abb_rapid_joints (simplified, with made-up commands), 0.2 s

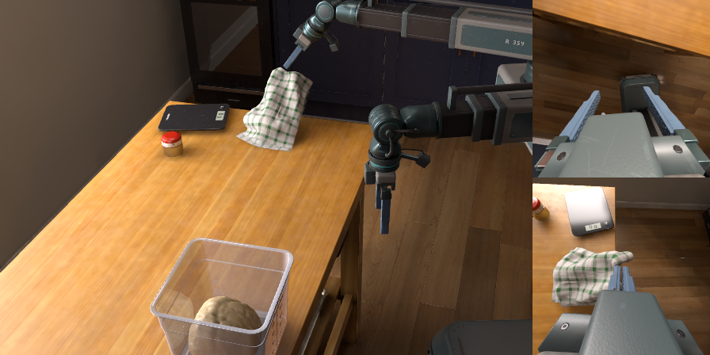R joints 30 115 115 4 -54 -7, 727 -540 1079, 54 -24 -81, -40 -91 0, 3. L joints 3 22 49 0 -90 -3, 521 194 1034, 0 0 -100, 0 -100 0, 80. Torso joints 783. Camera 698 1346 1944, 6 -82 -57, -100 -2 -6
T_ROB_R: MoveAbsJ [29.7,114.8,114.8,4.2,-53.9,-7.3], v10, fine, tool0;
T_ROB_R: g_MoveTo 3.3;
T_ROB_L: MoveAbsJ [2.9,21.9,48.6,0.0,-90.1,-3.0], v10, fine, tool0;
T_ROB_L: g_MoveTo 80.0;
Set_torso [782.9];

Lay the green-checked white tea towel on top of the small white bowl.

T_ROB_R: MoveAbsJ [29.7,114.6,114.6,4.1,-53.8,-7.1], v10, fine, tool0;
T_ROB_R: g_MoveTo 0.0;
T_ROB_L: MoveAbsJ [3.0,21.9,48.7,0.0,-90.1,-3.0], v10, fine, tool0;
Set_torso [781.0];
